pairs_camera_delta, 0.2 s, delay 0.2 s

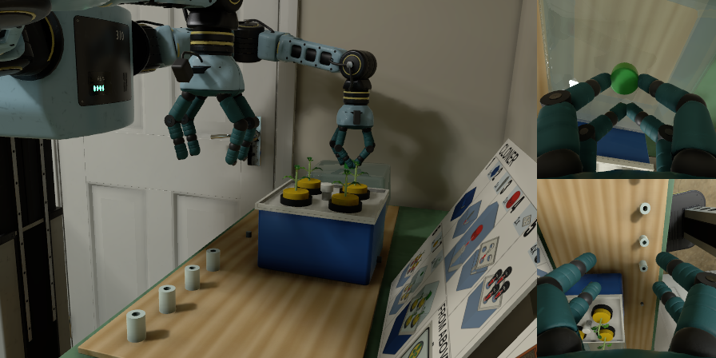R -81 -41 697, -3 97 22, -93 -10 34, 60, tips 18 -38 131, 19 38 131, -19 38 131, -19 -38 131. L 197 -42 1143, -2 97 22, 100 4 -7, 23, tips 18 17 130, 19 -22 131, -19 -5 130, -19 5 130. Base. Camera 1219, 3 -97 -22

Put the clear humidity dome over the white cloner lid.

R: position x=+0 y=+0 z=+0 rotation rx=-0.1 ry=-0.1 rz=-0.1 grip=+1 index index_x=+0 index_y=+0 index_z=+0 middle middle_x=+0 middle_y=+0 middle_z=+0 ring ring_x=+0 ring_y=+0 ring_z=+0 | L: position x=-11 y=-107 z=-68 rotation rx=+0.1 ry=+0.2 rz=+0.3 grip=-15 thumb thumb_x=+0 thumb_y=-16 thumb_z=-7 index index_x=+0 index_y=+27 index_z=-11 middle middle_x=+0 middle_y=+23 middle_z=-14 ring ring_x=+0 ring_y=-23 ring_z=-14 | base forward=+0 left=+0 turn_left=+0.0
